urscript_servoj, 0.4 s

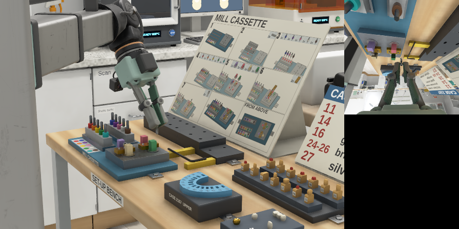R joints 46 91 142 141 -29 -109 -61, 446 -555 88, -54 -10 -83, 19 -98 0, 8. Torso joints 625. Camera -529 -24 390, 84 -49 -25, -50 -86 -1
servoj([0.7959, 1.5871, 0.142, 0.141, -0.5084, -1.8960, -1.0732])
rq_move(235)
set_torso([0.625])

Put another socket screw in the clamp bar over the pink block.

servoj([0.7820, 1.5654, 0.135, 0.135, -0.4854, -1.8916, -1.0275])
rq_move(239)
